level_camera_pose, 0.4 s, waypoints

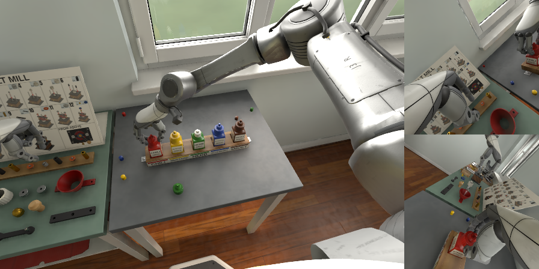R -170 547 418, 1 100 -1, -100 1 -7, 26, tips 15 29 134, 26 73 135, 6 72 135, -11 47 60. L -461 464 313, 0 100 0, 2 0 -100, 13, tips 15 -30 134, 17 -71 135, 7 -47 81, -11 -44 72. Base. Head -13 51. Camera 657, 0 78 63, 100 0 0
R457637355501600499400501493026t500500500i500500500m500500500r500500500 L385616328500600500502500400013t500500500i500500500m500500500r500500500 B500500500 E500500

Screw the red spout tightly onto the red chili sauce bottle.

R457637354500600500410500545011t500520495i498489497m500491496 L384616328500600500502500400013
